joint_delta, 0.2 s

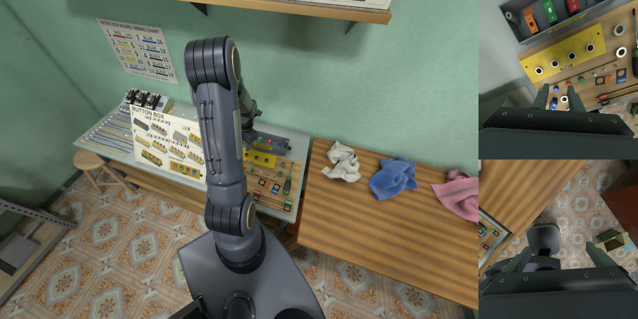R joints 3 2 15 97 -20 86 14, 375 -240 1176, 0 0 -100, 0 -100 0, 110. L joints 43 17 -7 109 -16 39 -27, 291 500 922, 1 0 -100, 21 -98 0, 36. Torso joints 556. Base. Head 60 55. Camera 8 63 1558, 29 49 -82, 86 -50 0

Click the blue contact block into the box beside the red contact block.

R500501500500500499500500 L577443500586502461328500 B500500500
